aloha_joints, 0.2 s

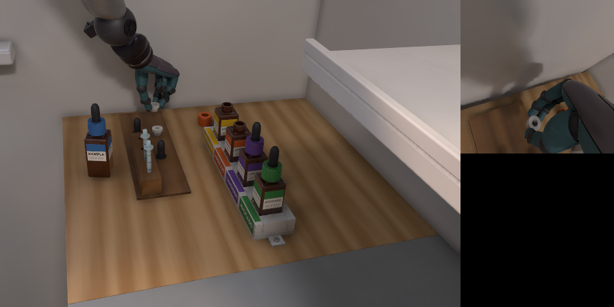R joints 11 53 5 98 -14 -8 5, 624 -41 52, 0 0 -100, 100 0 0, 16, tips 15 30 124, 24 60 126, 7 62 126, -10 42 56, -22 42 51. Torso joints 791. Base. Camera -84 -709 534, 71 46 -53, 57 -82 7
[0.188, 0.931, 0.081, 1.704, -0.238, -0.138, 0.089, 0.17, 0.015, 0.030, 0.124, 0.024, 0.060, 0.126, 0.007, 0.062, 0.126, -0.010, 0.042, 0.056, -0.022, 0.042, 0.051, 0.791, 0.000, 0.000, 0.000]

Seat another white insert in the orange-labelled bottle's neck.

[0.300, 0.802, 0.151, 1.737, -0.271, -0.031, 0.082, 0.01, 0.016, 0.039, 0.122, 0.023, 0.056, 0.124, 0.006, 0.058, 0.124, -0.010, 0.042, 0.056, -0.021, 0.041, 0.051, 0.791, 0.000, 0.000, 0.000]
